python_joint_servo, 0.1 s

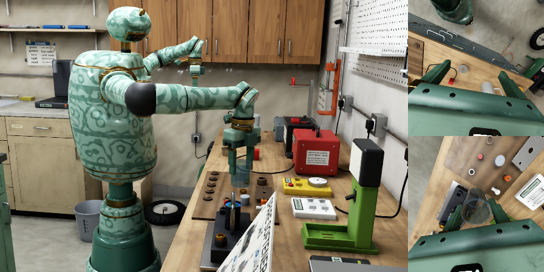R joints 97 73 -95 100 124 -106 114, 433 -424 179, 0 1 -100, 80 60 1, 59. L joints 135 79 -107 130 157 -129 98, 309 341 310, 0 0 -100, 0 100 0, 110. Torso joints 415. Base. Camera 276 -1489 542, 4 97 -24, 100 -4 1
right.servo_j([1.694, 1.274, -1.664, 1.751, 2.166, -1.844, 1.985])
right.gripper.move(0.059)
left.servo_j([2.350, 1.381, -1.872, 2.265, 2.738, -2.249, 1.712])
left.gripper.move(0.110)
torso.move(0.415)
base.move(0.000, 0.000, 0.000)

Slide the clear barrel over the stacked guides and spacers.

right.servo_j([1.751, 1.356, -1.635, 1.700, 2.250, -1.972, 1.917])
right.gripper.move(0.049)
